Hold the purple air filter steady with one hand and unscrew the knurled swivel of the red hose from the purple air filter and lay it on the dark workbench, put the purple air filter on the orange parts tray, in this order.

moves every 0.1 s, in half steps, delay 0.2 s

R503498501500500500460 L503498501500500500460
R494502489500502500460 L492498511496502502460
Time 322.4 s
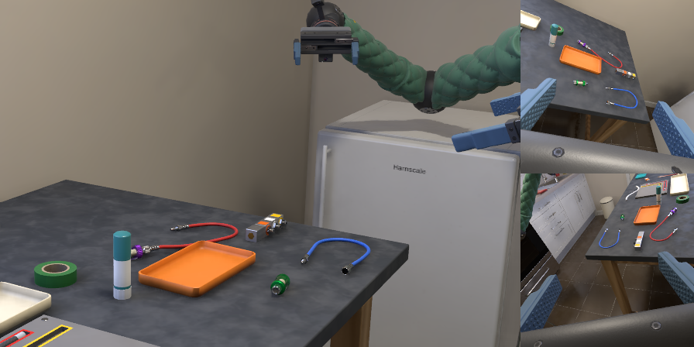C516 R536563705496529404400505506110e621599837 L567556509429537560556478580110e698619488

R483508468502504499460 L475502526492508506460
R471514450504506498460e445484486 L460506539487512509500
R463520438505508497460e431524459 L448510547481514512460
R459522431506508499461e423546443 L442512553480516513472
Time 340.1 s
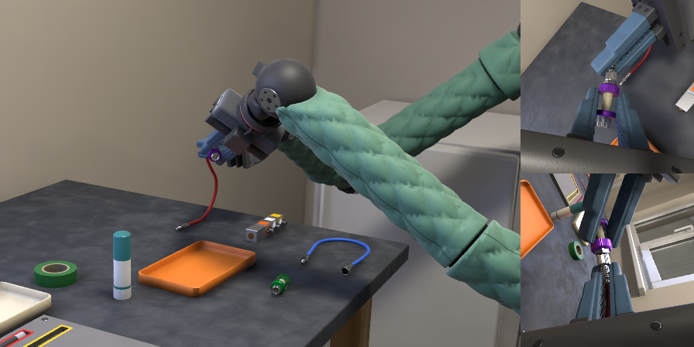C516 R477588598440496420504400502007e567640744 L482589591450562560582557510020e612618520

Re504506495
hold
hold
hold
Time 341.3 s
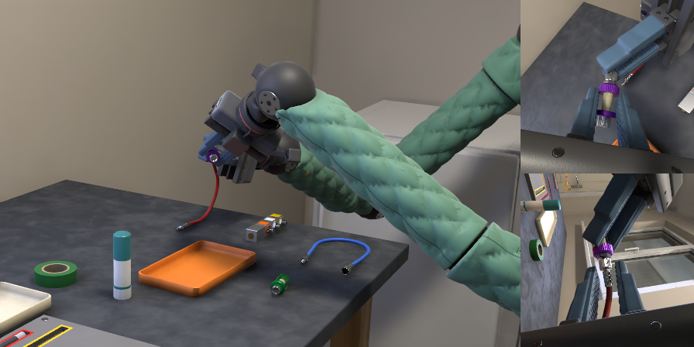C516 R478588598442482420523403505020e572645741 L481589591448561560581557512020e612618520

R503504501514498402500
R504504503518498387500
R505504502519498382500
R508504503518498380500e431422432
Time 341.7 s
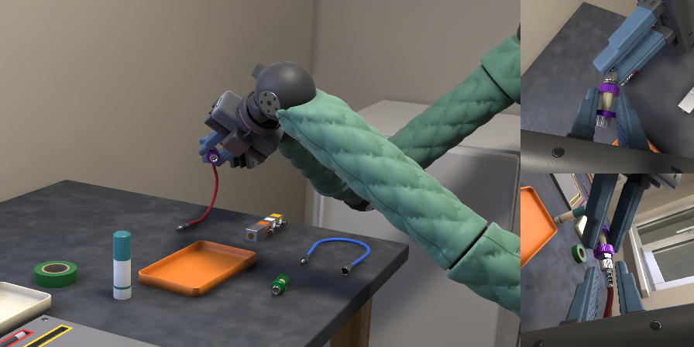C516 R479589597446524419463407497020e561634737 L481589591448561560581557512020e612618520

R511502503518498380500 L503496501
R513500504519496377500e450432409
R513496502520496379500e460438401
R513496502519496382500e470448400
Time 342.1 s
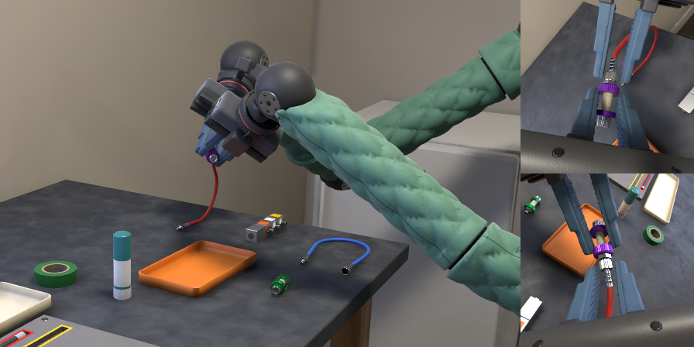C516 R480590598490566426405471487020e548619723 L481589591448561560581557512020e612618520

R511494503518498380500e479454400
R511494503518498380500e490462404
R510490502517498381500e497472409
R508490503518498382500e507486415
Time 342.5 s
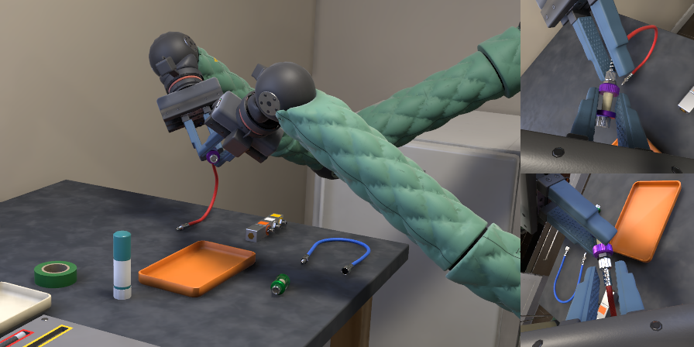C516 R482590598544561434413547486020e544612708 L481589591448561560581557512020e612618520

R506490503518498384500e516500426
R505490502514498402500e512504462
R505494502510498425480e500500500
R502494504506500456500 L503496505
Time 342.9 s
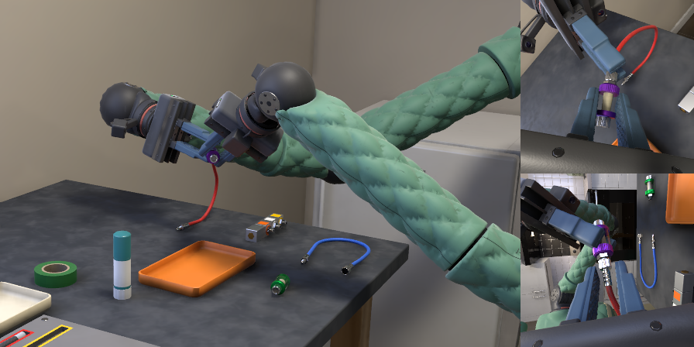C516 R483588598580506441490600497020e548612692 L481589591448561560581557512020e612618520

hold
hold
hold
R503498501498500514500e479464507 L501496502
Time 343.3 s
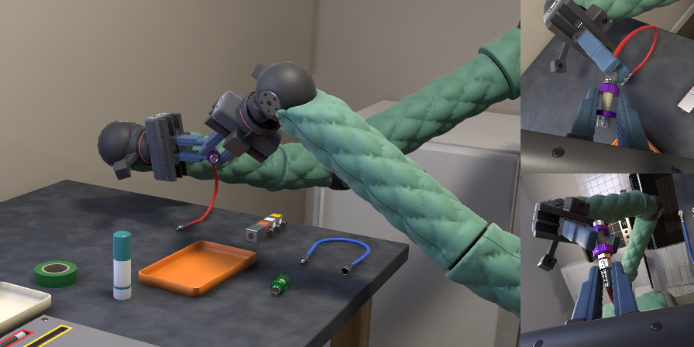C516 R483588598580487441518598501012e548614694 L481589591449561560581557512020e612618520

R503500501494502532500e469450518
R502500504491502557500e463438528
R502502504489502574500e462436536
R502502504489502583500
